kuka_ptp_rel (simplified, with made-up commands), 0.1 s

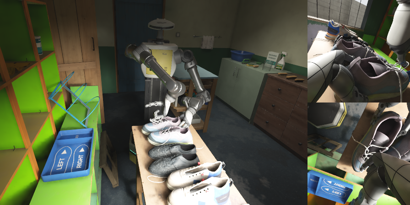R joints 104 11 -124 47 -69 86 140, 657 -86 345, 0 -95 -32, 7 32 -94, 59, tips 10 0 134, 16 103 135, 7 47 80, -11 43 71. L joints 20 28 -30 108 35 -47 64, 647 79 236, 6 -77 -63, -100 -7 -2, 66, tips 11 -7 134, 28 -89 135, 9 -90 135, -10 -93 131. Torso joints 686. Base. Camera 1611 -123 869, -90 6 -43, 4 100 5

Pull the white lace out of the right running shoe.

R: PTP_REL {A1 -1.02, A2 -0.46, A3 1.74, A4 -1.44, A5 -3.02, A6 2.03, A7 -0.35}
R: GRIP(57.0)
L: GRIP(51.1)
